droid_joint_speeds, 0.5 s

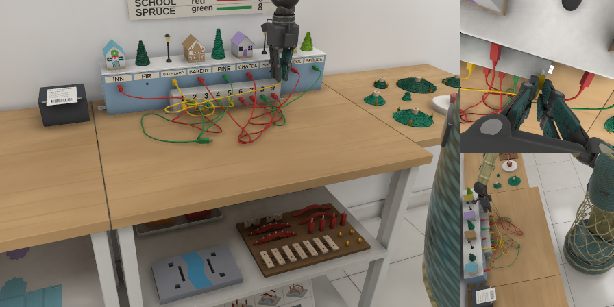R joints 142 50 -7 96 -50 -43 42, 643 -653 896, -1 0 -100, -67 -75 1, 11. Torso joints 680. Camera 226 452 1299, 40 -76 -51, -88 -48 2

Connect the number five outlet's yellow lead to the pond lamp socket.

[0.03, -0.12, -0.13, 0.13, -0.16, 0.34, 0.19, 1.00, 0.000]
